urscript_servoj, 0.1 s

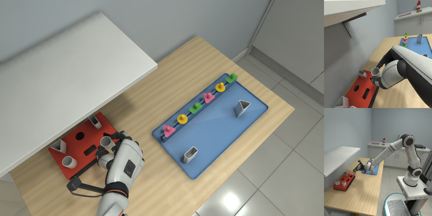R joints 3 24 113 97 -47 23, 740 -189 178, 76 -10 -64, -14 -99 0, 18, tips 21 38 177, 21 92 178, 10 62 97, -14 58 86, -31 57 78. Torso joints 504. Base. Camera 464 -120 839, 26 -37 -89, -84 -55 -2
servoj([0.0590, 0.4160, 1.9691, 1.6913, -0.8219, 0.4067])
rq_move(222)
set_thumb([0.021, 0.038, 0.177])
set_index([0.021, 0.092, 0.178])
set_middle([0.010, 0.062, 0.097])
set_ring([-0.014, 0.058, 0.086])
set_little([-0.031, 0.057, 0.078])
set_torso([0.504])
set_base([0.000, 0.000, 0.0000])

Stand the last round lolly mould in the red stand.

servoj([0.0466, 0.5171, 1.8208, 1.7047, -0.7754, 0.3234])
rq_move(250)
set_thumb([0.021, 0.043, 0.175])
set_index([0.022, 0.089, 0.177])
set_middle([0.009, 0.062, 0.098])
set_little([-0.030, 0.057, 0.078])
set_base([0.000, 0.000, 0.0001])
